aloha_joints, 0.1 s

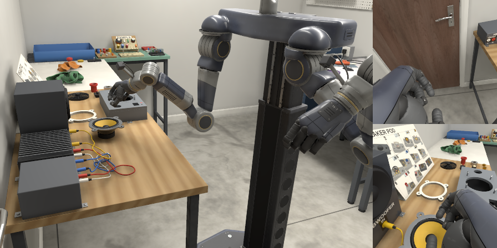R joints -1 15 13 116 -46 -91 85, 447 -418 156, 55 -23 -80, -25 -96 11, 18, tips 17 24 107, 17 70 108, 6 43 74, -10 40 66, -21 39 60. L joints 90 58 -38 104 88 -106 8, 359 400 270, 0 -43 -91, -100 0 0, 12, tips 17 -28 106, 17 -66 108, 6 -43 74, -10 -40 66, -21 -40 60. Torso joints 627. Base. Camera 994 820 613, -56 -74 -38, -80 60 3
[1.577, 1.006, -0.665, 1.810, 1.533, -1.842, 0.142, 0.13, 0.017, -0.028, 0.106, 0.017, -0.066, 0.108, 0.006, -0.043, 0.074, -0.010, -0.040, 0.066, -0.021, -0.040, 0.060, -0.015, 0.267, 0.224, 2.016, -0.810, -1.587, 1.478, 0.18, 0.017, 0.024, 0.107, 0.017, 0.070, 0.108, 0.006, 0.043, 0.074, -0.010, 0.040, 0.066, -0.021, 0.039, 0.060, 0.627, 0.000, 0.000, 0.000]

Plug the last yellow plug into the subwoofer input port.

done
